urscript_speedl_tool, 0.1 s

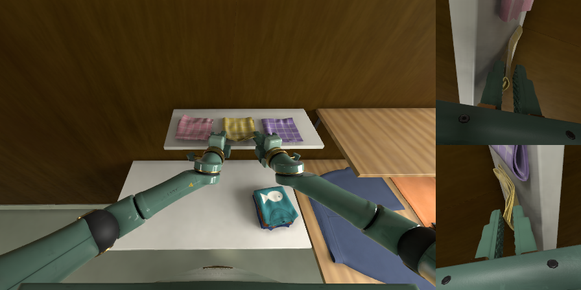R 149 470 468, -26 24 93, 1 97 -25, 13. L 21 473 473, 25 25 94, 1 -97 25, 13. Base. Head 0 48. Camera 1657, 0 74 67, 100 0 0

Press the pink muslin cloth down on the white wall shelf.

speedl(in_tool([0.018, 0.005, -0.028, -0.05, 0.00, 0.01]), a=5) # right
rq_move(224) # right
speedl(in_tool([0.021, -0.003, -0.024, 0.00, 0.00, 0.00]), a=5) # left
rq_move(218) # left
set_base([0.000, 0.000, 0.00])
set_head([0.00, 0.00])
